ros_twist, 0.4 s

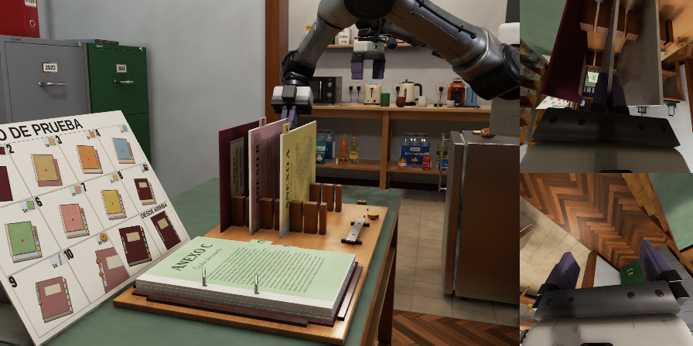R 508 101 330, 0 0 -100, 0 100 0, 94. L 394 555 206, -27 46 -84, -86 -51 0, 5. Base. Camera -501 1403 340, 75 -63 -20, -65 -76 0

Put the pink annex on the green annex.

right_twist: {linear: {x: 0.000, y: 0.000, z: 0.000}, angular: {x: 0.00, y: 0.00, z: 0.00}}
right_gripper: {position: 0.094}
left_twist: {linear: {x: -0.073, y: 0.119, z: 0.195}, angular: {x: 0.01, y: 0.00, z: 0.01}}
left_gripper: {position: 0.000}
cmd_vel: {linear: {x: 0.000, y: 0.000}, angular: {z: 0.000}}
